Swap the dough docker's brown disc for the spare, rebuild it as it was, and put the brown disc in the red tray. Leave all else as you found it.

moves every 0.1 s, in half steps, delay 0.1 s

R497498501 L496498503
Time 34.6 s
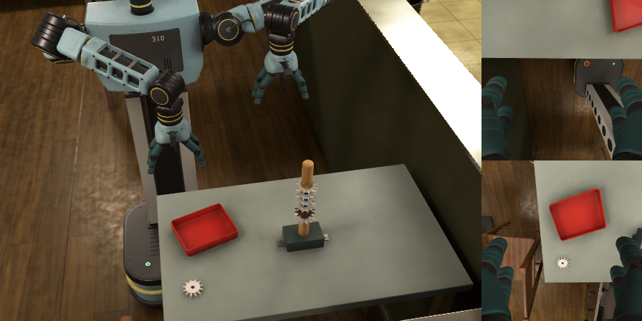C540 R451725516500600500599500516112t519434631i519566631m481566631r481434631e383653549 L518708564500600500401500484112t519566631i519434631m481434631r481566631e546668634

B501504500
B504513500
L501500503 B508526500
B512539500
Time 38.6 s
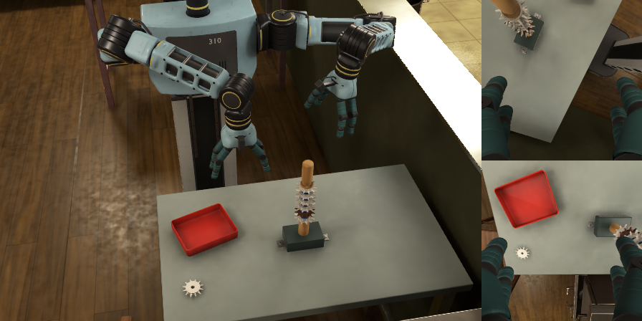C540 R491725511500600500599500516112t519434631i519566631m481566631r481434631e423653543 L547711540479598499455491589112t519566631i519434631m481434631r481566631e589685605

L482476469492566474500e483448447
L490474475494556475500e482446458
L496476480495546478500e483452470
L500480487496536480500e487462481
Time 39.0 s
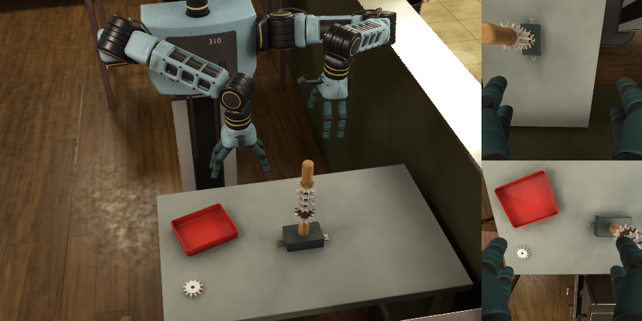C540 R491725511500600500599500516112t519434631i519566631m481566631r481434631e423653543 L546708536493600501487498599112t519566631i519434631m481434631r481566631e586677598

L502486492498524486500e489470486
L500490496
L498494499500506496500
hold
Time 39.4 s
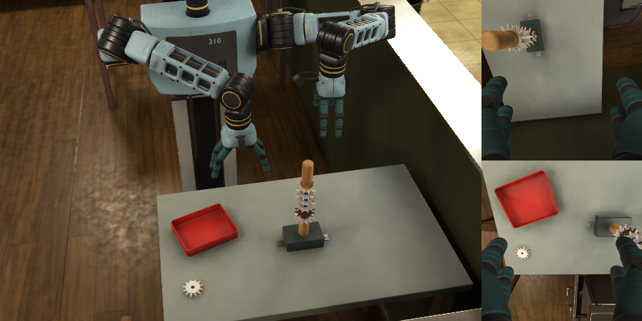C540 R491725511500600500599500516112t519434631i519566631m481566631r481434631e423653543 L546706534499600500498500600112t519566631i519434631m481434631r481566631e585673597

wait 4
L496498505
hold
L496498505
hold
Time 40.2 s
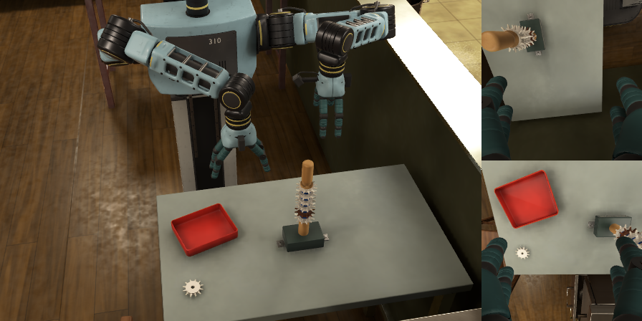C540 R491725511500600500599500516112t519434631i519566631m481566631r481434631e423653543 L546706534500600500498500600112t519566631i519434631m481434631r481566631e585673597

L496498503
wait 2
R500500504496510494500t500512500i500488500m500488500r500512500 L493500492t500488500i500512500m500512500r500488500
R503504508491524487500 L487502481
R506508514486544473500t500511500i500489500m500489500r500511500 L477506465t500489500i500511500m500511500r500489500
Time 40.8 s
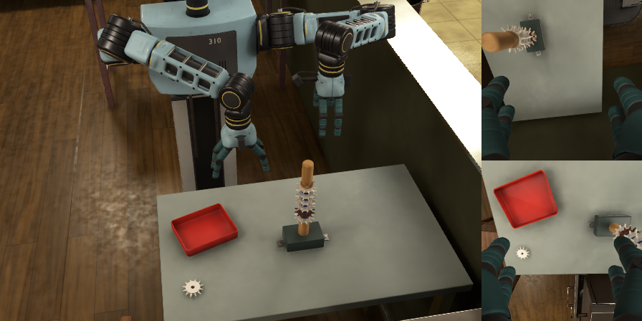C540 R491725511502600498599498511098t519443632i519558632m481558632r481442632e422652544 L546706533500600500498500600099t519557632i519442632m481442632r481558632e584673595

R510514520484558464500t500510499i500490499m500490499r500510499e472450531 L472508453500502500500t500491499i500510499m500510499r500490499
R514516527484566455500t500511500i500490500m500490500r500510500e505416578 L469510445t500492501i500513502m500513502r500487502
R514516527486570451500t500511500i500489500m500489500r500511500e544402616 L468510442498504499500t500497500i500503500m500503500r500497500
R512512521490572446500t500504500i500494500m500494500r500506500e562412630 L470510443t500491500i500513500m500513500r500487500
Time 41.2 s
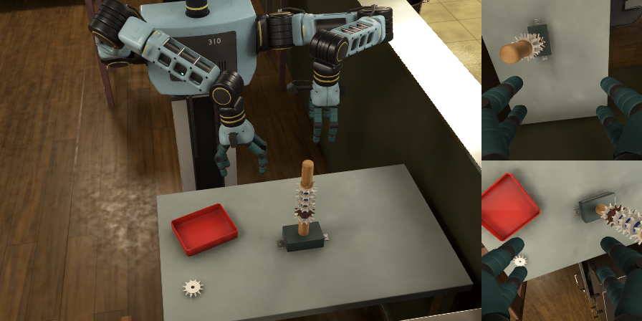C540 R494728515521597486595476480074t519456631i519546631m481546631r481454631e421640553 L541708525500600501499499600078t519548632i519453632m481453632r481547632e580671588

R509510513492574443500t500515499i500477498m500477498r500523498e556440614 L470510443t500480499i500529497m500529497r500471497
R507510508495572440500t500504500i500495500m500495500r500505500e537466580 L468510442498502499500t500495500i500507500m500507500r500493500
R507514508499570437500t500516498i500476496m500476496r500524496 L466510441498504499500t500508499i500489499m500489499r500511499
R508514511503566435500t500494500i500508500m500508500r500492500 L470508448t500513500
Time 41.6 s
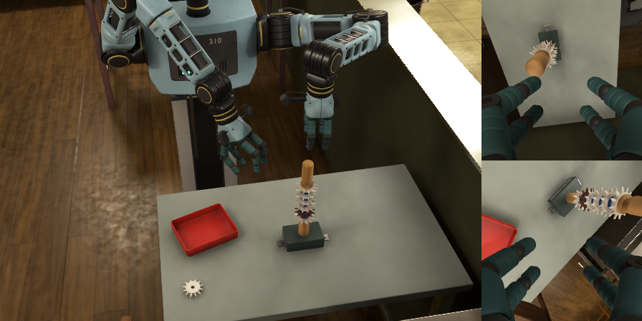C540 R497730517542586471568449447050t519466631i519532631m481532631r481468631e429632569 L537710516500600501501499600059t519540631i519465632m481465632r481535632e575670579

R510514516506562432500i500509500m500509500e467510458 L475506459
R514518522511556430500e439536406 L484504477t500503500
R517520526514554429500e412574360 Li500498500m500498500r500502500
R519524525518550426500e398624333
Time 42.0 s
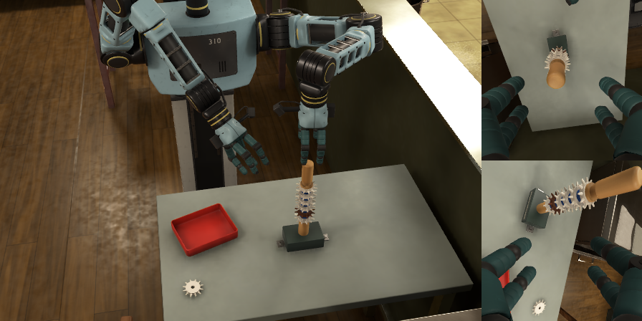C540 R500733520560568458524434429064t519459631i519540631m481540631r481460631e422636559 L534711510500600500502500600080t519548631i519452631m481452631r481548631e571670575

R519524525520546425500e395674332
R518522522522542422500e396714352
R517520519524538418500e405742388
R516518517527532415500e418756432
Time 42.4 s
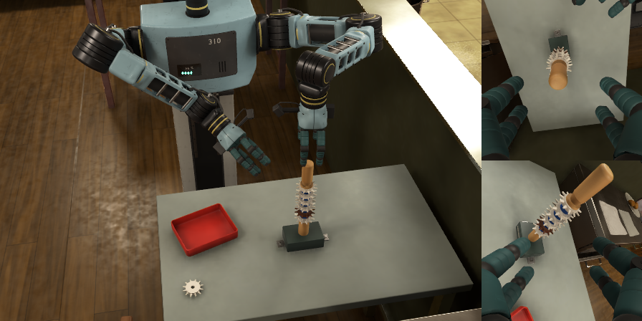C540 R504736523572546448479443420065t519459631i519541631m481541631r481459631e406665534 L534711510500600500502500600080t519548631i519452631m481452631r481548631e572670575

R516516517528528414500e423772476
R517514515527522415500e422784524
R517514510526518417500e425790577
R520516505523512425500e445774624 L499498502
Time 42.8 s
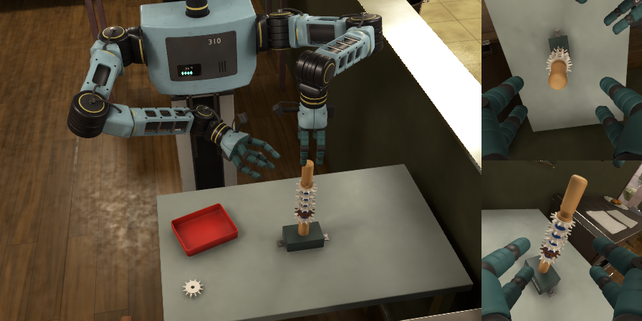C540 R509738526580520443449475418065t519459631i519541631m481541631r481459631e394709534 L534711510500600500502500600080t519548631i519452631m481452631r481548631e572670575

R524518501521508433500e470742659
R526520492512506452500e500678644
R527516486e519610604
R522510486e521556557
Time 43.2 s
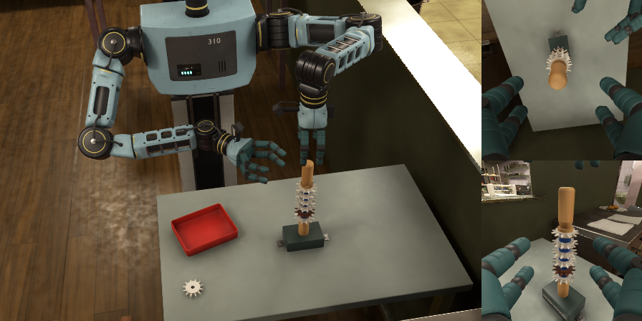C540 R513740525581502441441499419065t519459631i519541631m481541631r481459631e392740555 L534710510500600500502500600080t519548631i519452631m481452631r481548631e572670575

Re515524525
hold
hold
hold
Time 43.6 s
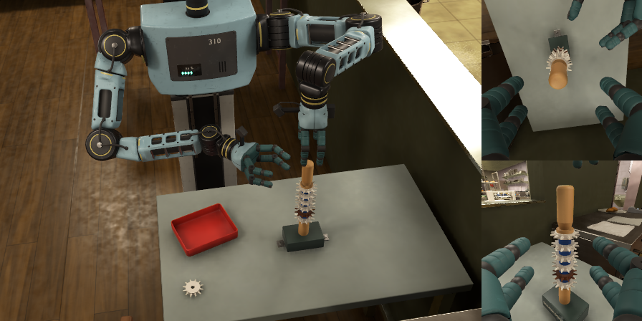C540 R515741524581500441441500419065t519459631i519541631m481541631r481459631e394743558 L534710510500600500502500600080t519548631i519452631m481452631r481548631e572670575

hold
hold
R498498504
R496496503
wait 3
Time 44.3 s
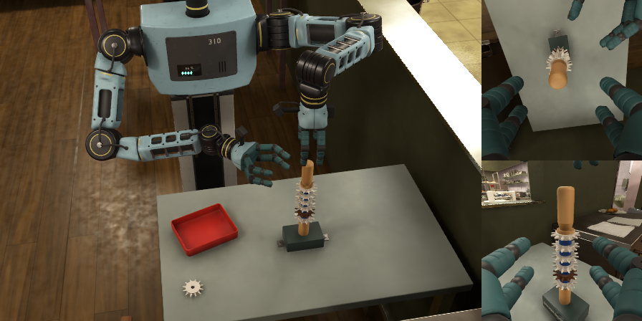C540 R515741524581500441441499419065t519459631i519541631m481541631r481459631e394743558 L534710510500600500502500600080t519548631i519452631m481452631r481548631e572670575

R499500502
R499506502e500508500 L496506503e498504499
R499522502e500522500 L496522503e498518499
R499540502e499540502 L496540503e498538499
R497558501e500554504 L499558502e499552497
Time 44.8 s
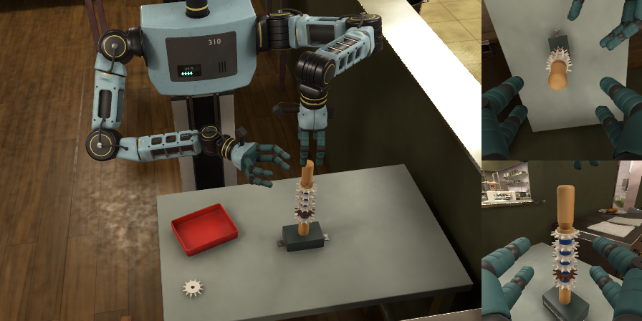C540 R515742524581500441441499419065t519459631i519541631m481541631r481459631e394746558 L534712510500600500502500600080t519548631i519452631m481452631r481548631e572672575

R497566501e499560506 L499564502e499560497
R497564501e498560504 L499564502e499560497
R499558502e500558500 L499558502e499560497
R498548504e501554494 L496548503e497554496
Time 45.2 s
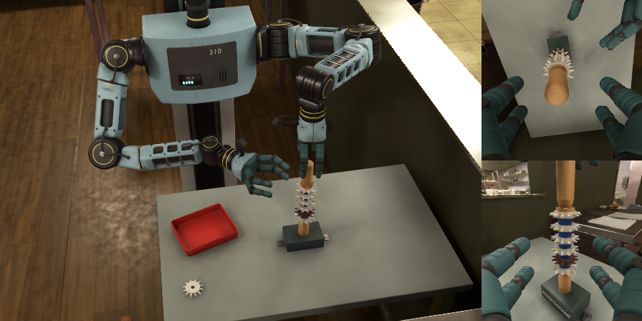C540 R515753524581500441441499419065t519459631i519541631m481541631r481459631e394756559 L534723510500600500502500600080t519548631i519452631m481452631r481548631e572682575

R498532504e500540491 L497532501e495542497
Re499522493 L496514503
hold
hold
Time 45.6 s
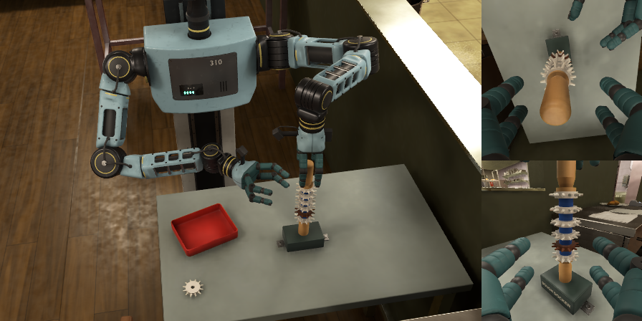C540 R515758524581500441441499419065t519459631i519541631m481541631r481459631e394761558 L534728510500600500502500600080t519548631i519452631m481452631r481548631e571687575

hold
L499500502
hold
R501498498 L499500502500502500500t500492500i500508500m500508500r500492500
R505498494e508504502 L497500501500510500500t500488500i500512500m500512500r500488500
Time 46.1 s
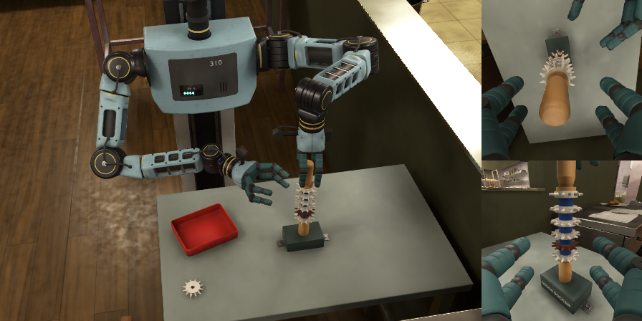C540 R515758524581500441441499419065t519459631i519541631m481541631r481459631e394761558 L534728510500600500502500600080t519548631i519452631m481452631r481548631e572687575

R514496485e517508506 L496502498500520500500t500488500i500512500m500512500r500488500
R529496472503498499500e532514511 L495504496500532500500t500488500i500512500m500512500r500488500
R542494458e549516514 L495504496500538500500t500488500i500512500m500512500r500488500
R552494452e562518519 L495504496498542499500t500488500i500512500m500512500r500488500
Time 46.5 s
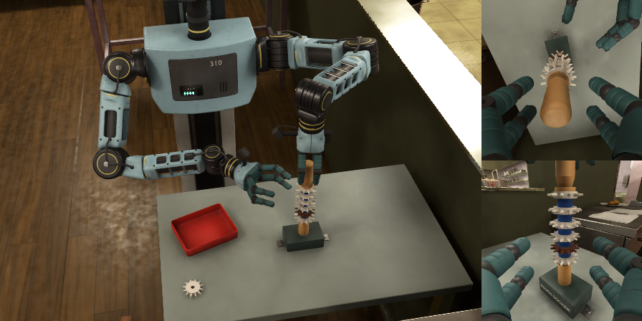C540 R518758521581500441441500419065t519459631i519541631m481541631r481459631e398763560 L533728509500600500513500599051t519533631i519466631m481466631r481534631e571687574

R556494449e570516520 L497504496498542499500t500488500i500512500m500512500r500488500
R557496454e573510519 L496504498498538499500t500488500i500513500m500513500r500487500
R553498459e570506516 L496504498500530500500t500495500i500512500m500512500r500488500
R542498469e557502512 L496502500t500494500i500506500m500506500r500494500
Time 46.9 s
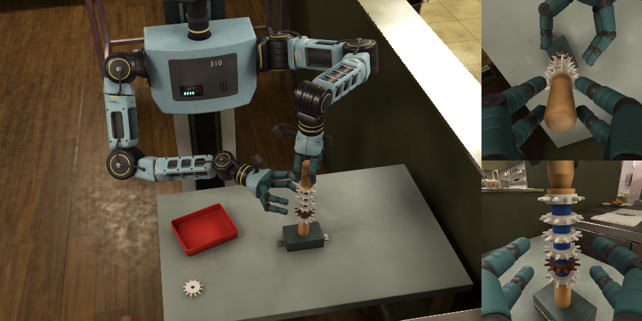C540 R527757513581500442442501419065t519459631i519541631m481541631r481459631e409765562 L533729508500600499535501594022t519518631i519480631m481480631r481520631e571688574

R530498479e540500508 L496500500501510498500t500498499i500502499m500502499r500498499
Lt500492497i500510496m500510496r500490496
Lt500498499i500504499m500504499r500496499
L496498503500500500500t500492497i500514495m500514495r500486495
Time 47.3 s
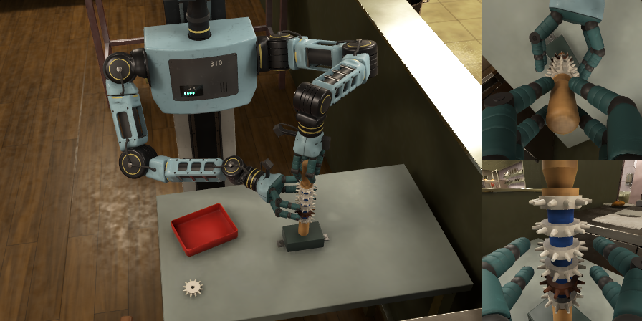C540 R532757509581500442442501419065t519459631i519541631m481541631r481459631e414765564 L533730508501600500541500591009t519512630i519488630m481488630r481512630e570688573

Lt500488495i500518491m500518491r500482491
Li500516492m500516492r500484492
L499498502t500492497i500512494m500512494r500487494
Lt500491496i500514493m500514493r500485492
